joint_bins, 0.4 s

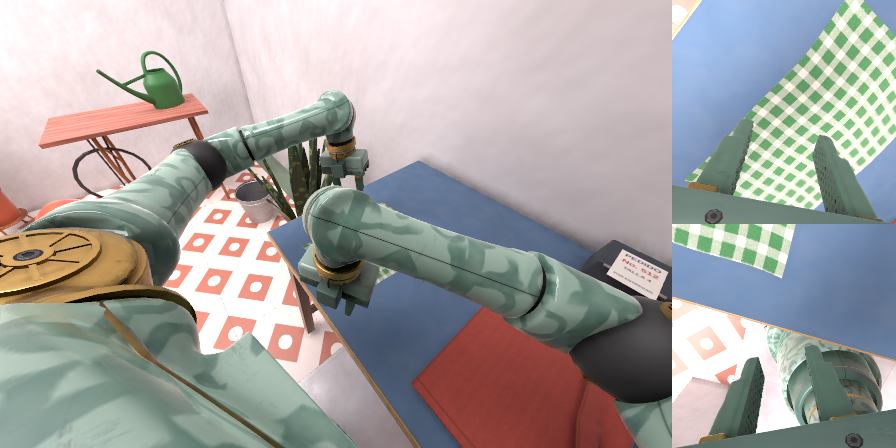R joints 89 -18 -86 93 121 -121 135, 302 161 908, -1 0 -100, 26 -96 0, 35. L joints 79 53 -61 86 120 -112 81, 563 326 913, 6 -19 -98, 27 -94 20, 50. Torso joints 262. Base. Head 39 46. Camera 161 51 1298, 54 44 -72, 63 -78 0

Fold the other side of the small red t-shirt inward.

130 140 129 133 130 129 128 80 126 137 126 149 130 127 136 108 128 128 128 128 128 128
